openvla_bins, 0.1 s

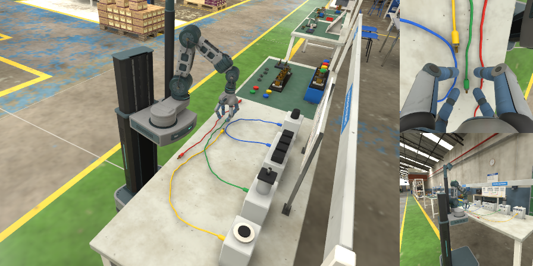R 151 -101 1506, -8 79 60, -28 -60 75, 50, tips 0 -35 157, 34 0 158, 0 34 158, -34 0 157. Base. Camera 866, 8 -80 -60

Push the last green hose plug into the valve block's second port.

127 132 131 128 127 128 76 128 130 128 126 128 128 128 126 129 131 128 128 128 128 128
